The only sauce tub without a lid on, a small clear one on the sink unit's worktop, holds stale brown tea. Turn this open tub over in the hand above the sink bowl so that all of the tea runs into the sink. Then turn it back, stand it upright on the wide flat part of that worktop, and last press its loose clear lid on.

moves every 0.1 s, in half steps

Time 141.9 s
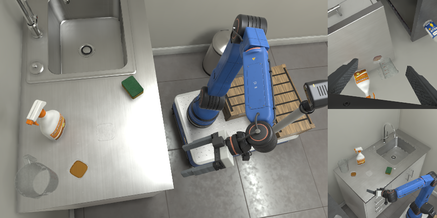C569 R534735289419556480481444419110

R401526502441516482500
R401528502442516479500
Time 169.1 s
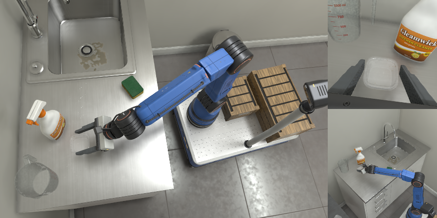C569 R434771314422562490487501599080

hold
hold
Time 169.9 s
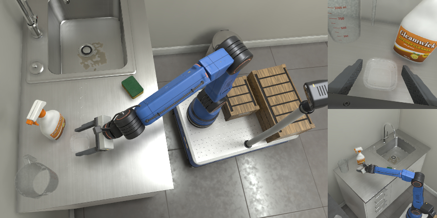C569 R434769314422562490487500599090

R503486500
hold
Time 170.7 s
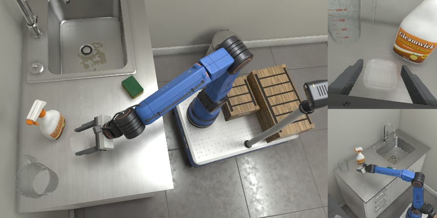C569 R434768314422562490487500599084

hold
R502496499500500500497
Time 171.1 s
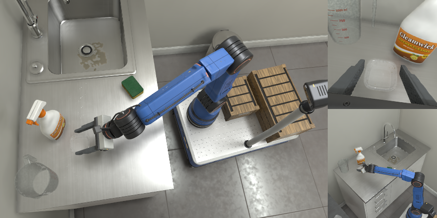C569 R434768314423563490487500599078

hold
R503496500500500500497
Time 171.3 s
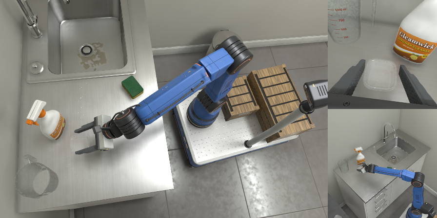C569 R434768314423563490487500599075

hold
R502496499500500500497
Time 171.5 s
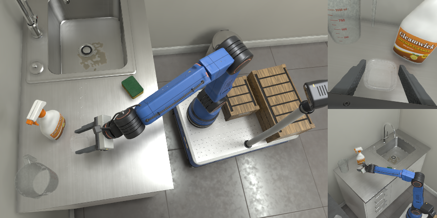C569 R434768314423563490487500599072

hold
R503496500500500500497
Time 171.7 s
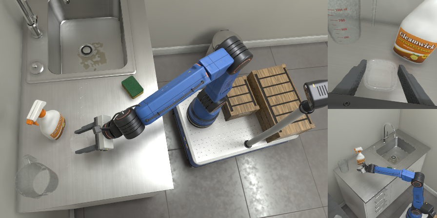C569 R434768314423563490487500599069

hold
R503496500500500500497
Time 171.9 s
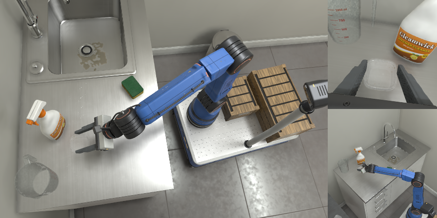C569 R434768314423563490487500599066

hold
R500496500500500500497
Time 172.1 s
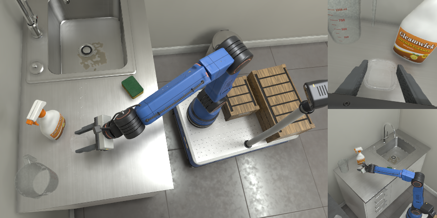C569 R434768314423563490487500599063

hold
R503496500500500500497
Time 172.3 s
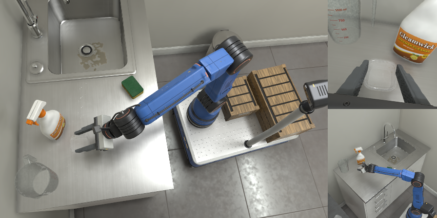C569 R434768314423563490487500599060

R503496500
hold
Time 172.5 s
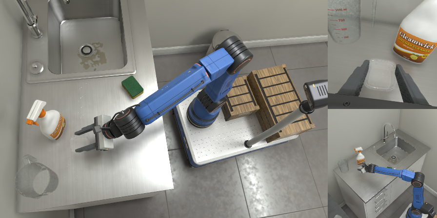C569 R434768314423563490487500599060

hold
R503498500
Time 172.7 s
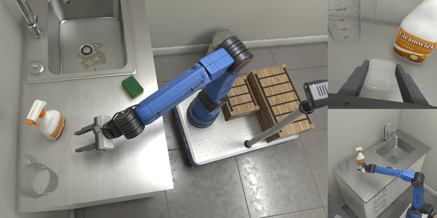C569 R434768314423563490487500599060

R502502499
R500508500500500500497
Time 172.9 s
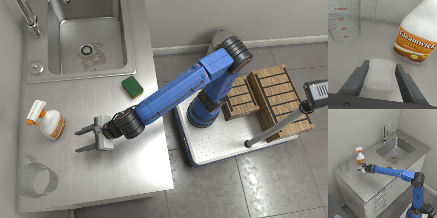C569 R434769314423563490487500599060

R500512500
R500516500
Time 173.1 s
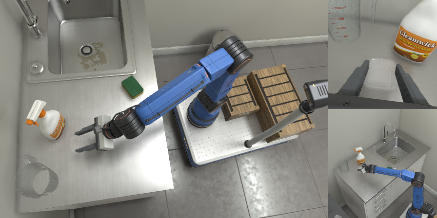C569 R434770314422562490487500599060

R499524498
R497530500
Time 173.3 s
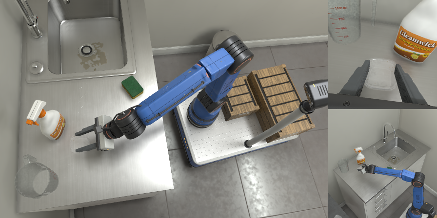C569 R434770314422561489487501599057

R497534500
R497536500502500496500
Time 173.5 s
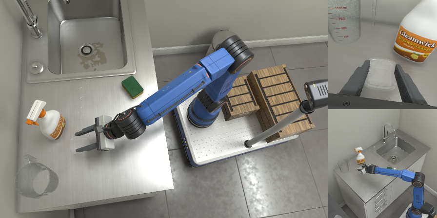C569 R434770314421560489487501599057

hold
R497532500
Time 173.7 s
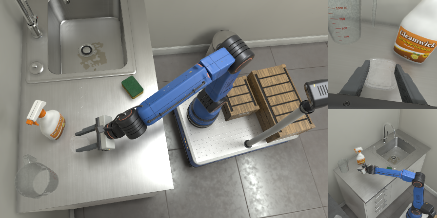C569 R434770314420559489487501599057

R497526500
R497516500
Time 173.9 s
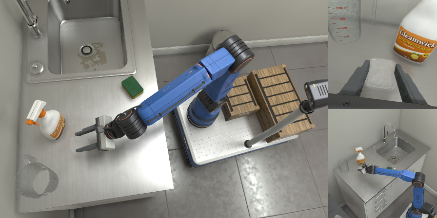C569 R434770314421560489487500599057

R500504500
R500494500
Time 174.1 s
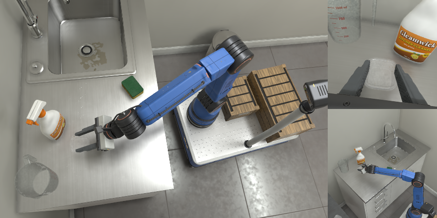C569 R434770314422561489487500599057

R503488500
R503484500500500497533
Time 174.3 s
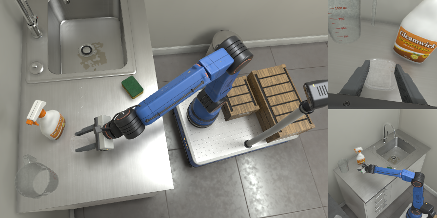C569 R434769314422562490487500599057

hold
hold
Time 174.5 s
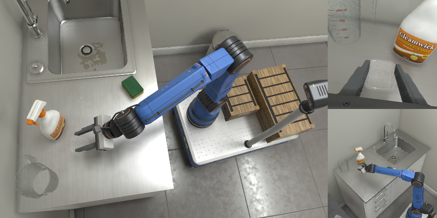C569 R434768314423563490487500599068

hold
hold
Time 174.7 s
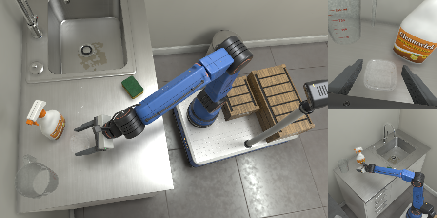C569 R434768314423563490487500599090

hold
R503500500
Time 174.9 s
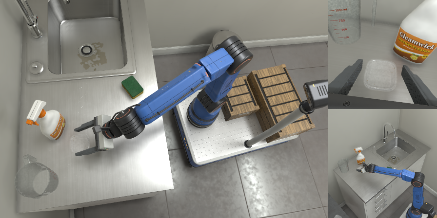C569 R434768314423563490487500599090

R503508500
R500512500
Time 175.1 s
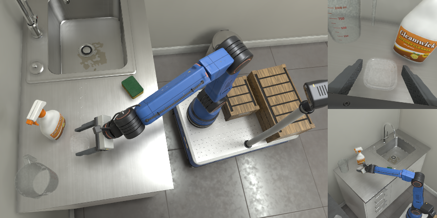C569 R434770314423563490487500599090

R500512500
R502508499
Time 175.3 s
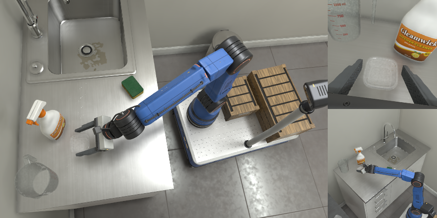C569 R434772314423563490487500599090

R502502499
hold
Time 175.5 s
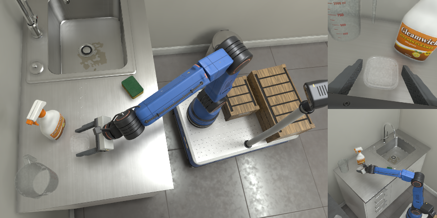C569 R434772314423563490487500599090

R501496502500500500497
hold
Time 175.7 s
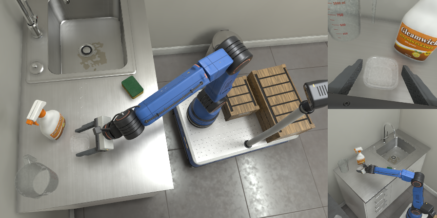C569 R434772314423563490487500599090

hold
hold
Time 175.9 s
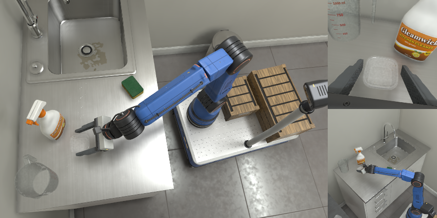C569 R434772314423563490487500599087

R502496499500500500497
hold
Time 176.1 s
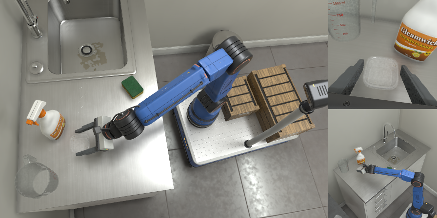C569 R434772314423563490487500599084

R503498500500500500497
hold
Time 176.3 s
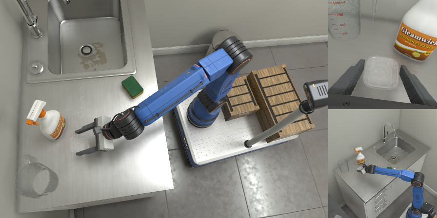C569 R434772314423563490487500599081

R503496500501500502497
hold
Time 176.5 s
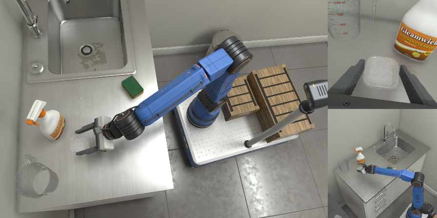C569 R434772314423563490487500599080

R502496499500500500500
R500492500
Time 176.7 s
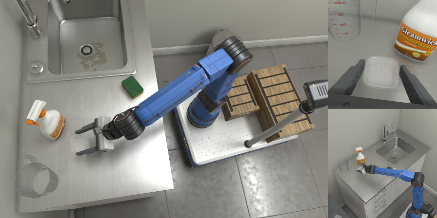C569 R434772314423563490487500599080

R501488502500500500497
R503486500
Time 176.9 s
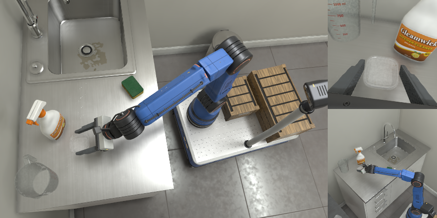C569 R434771314423563490487500599080

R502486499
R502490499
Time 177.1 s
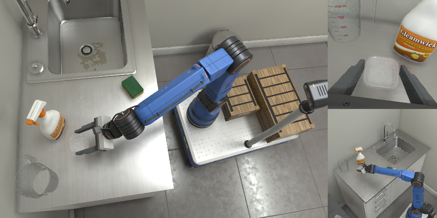C569 R434770314423563490487500599080

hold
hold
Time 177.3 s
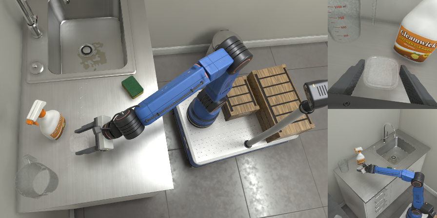C569 R434770314423563490487500599080

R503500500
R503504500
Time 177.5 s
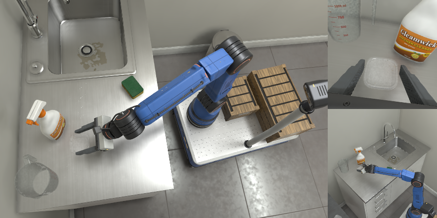C569 R434771314423563490487500599080

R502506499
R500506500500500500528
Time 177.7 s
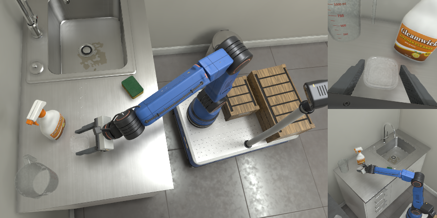C569 R434772314423563490487500599080

hold
hold
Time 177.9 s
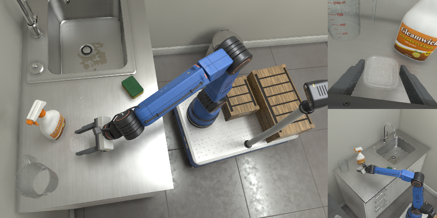C569 R434772314423563490487500599080

R503496500
hold
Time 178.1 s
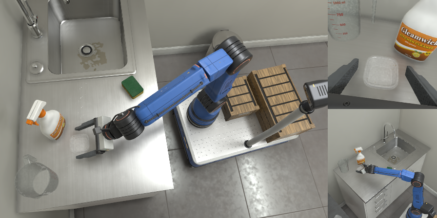C569 R434772314423563490487500599108

hold
R503496500
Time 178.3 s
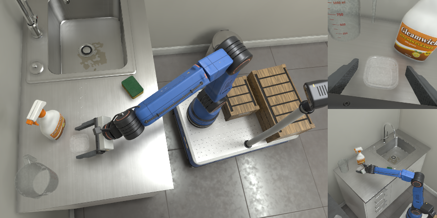C569 R434772314423563490487500599108

R508490501
R516482501
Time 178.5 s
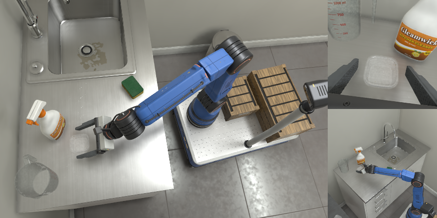C569 R435771314423563490487500599108

R527470502
R536458505
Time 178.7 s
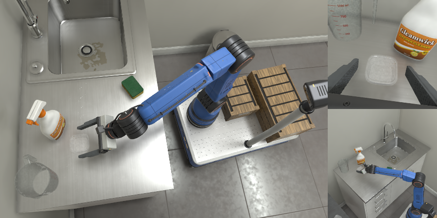C569 R438768314423563490487500599108

R548444507
R552442506
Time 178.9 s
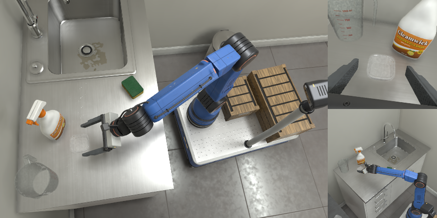C569 R443762315423563490487500599108

R550444507
R542452506
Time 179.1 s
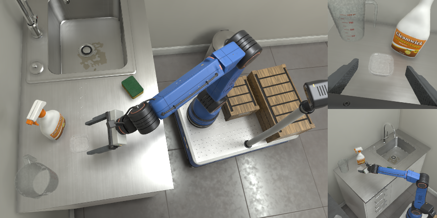C569 R448757316423563490487500599108

R531464504
R520478503
